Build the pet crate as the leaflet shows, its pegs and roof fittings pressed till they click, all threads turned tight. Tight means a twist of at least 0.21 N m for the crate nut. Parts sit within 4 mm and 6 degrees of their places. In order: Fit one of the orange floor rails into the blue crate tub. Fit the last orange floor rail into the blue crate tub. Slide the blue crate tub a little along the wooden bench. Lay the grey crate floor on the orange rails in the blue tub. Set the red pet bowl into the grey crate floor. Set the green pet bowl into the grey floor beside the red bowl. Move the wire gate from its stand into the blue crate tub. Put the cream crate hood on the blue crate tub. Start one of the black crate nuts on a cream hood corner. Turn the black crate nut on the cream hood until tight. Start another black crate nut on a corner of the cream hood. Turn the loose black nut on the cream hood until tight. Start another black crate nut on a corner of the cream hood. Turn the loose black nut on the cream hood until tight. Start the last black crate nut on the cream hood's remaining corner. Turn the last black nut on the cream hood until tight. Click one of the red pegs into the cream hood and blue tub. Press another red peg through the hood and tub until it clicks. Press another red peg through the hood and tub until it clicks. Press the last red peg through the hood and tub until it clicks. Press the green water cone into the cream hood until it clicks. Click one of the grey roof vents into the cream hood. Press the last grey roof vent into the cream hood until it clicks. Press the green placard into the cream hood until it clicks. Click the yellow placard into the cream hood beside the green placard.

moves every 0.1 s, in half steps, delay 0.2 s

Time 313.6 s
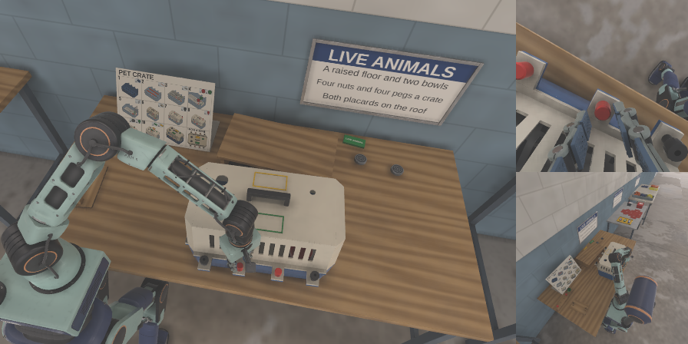C554 R500745350501600501419501442033e422638377

R466400515
R452412527500494500500
R441424542500488500500e420456487
R431444556500482502500e417460483
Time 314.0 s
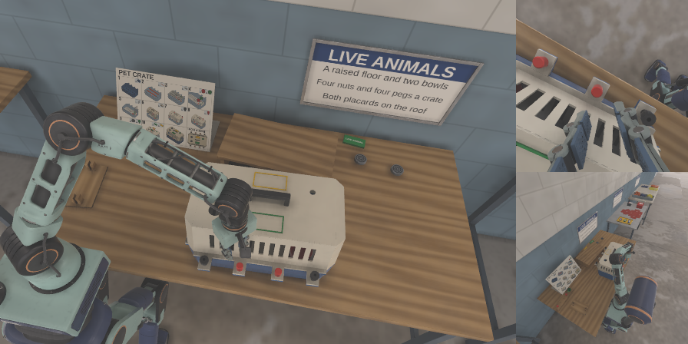C554 R494722352501600501419502441033e409628373

R429462566500476500500e419462473
R429478575502476500500
R428488581502476500500
R428496583500476500500
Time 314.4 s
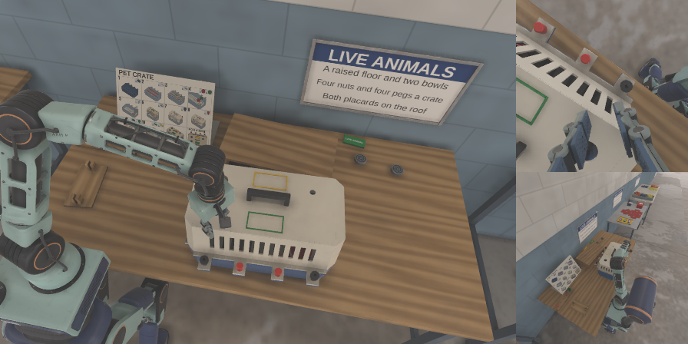C554 R479711365502600501429503430033e390619367

R431502584502476500500
R433506584502476500500
R433510584502476500503
R433512584502476500500
